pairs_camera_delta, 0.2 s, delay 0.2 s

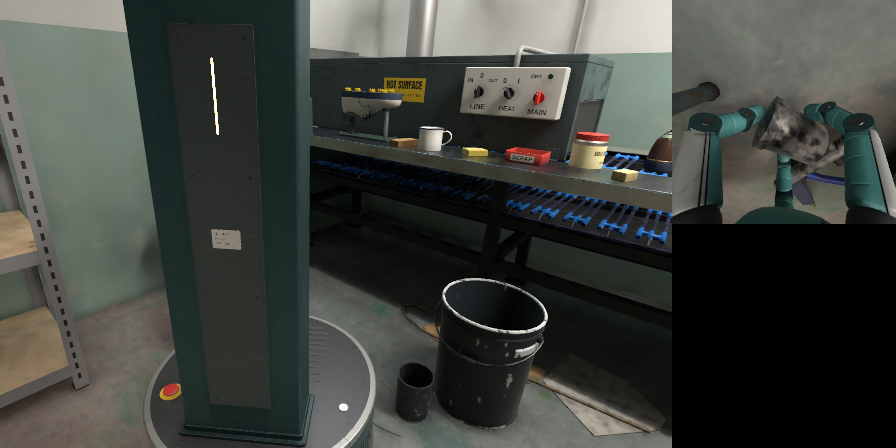R -371 378 1375, -3 94 35, 7 35 -93, 55, tips 0 -34 151, 31 18 151, -32 19 152. Base. Camera 910, 3 -93 -35

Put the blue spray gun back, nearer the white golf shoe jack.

position x=+95 y=-9 z=+29 rotation rx=-0.4 ry=+14.2 rz=+5.2 grip=-15 thumb thumb_x=+0 thumb_y=+22 thumb_z=-8 index index_x=-33 index_y=-16 index_z=-16 middle middle_x=+34 middle_y=-17 middle_z=-17
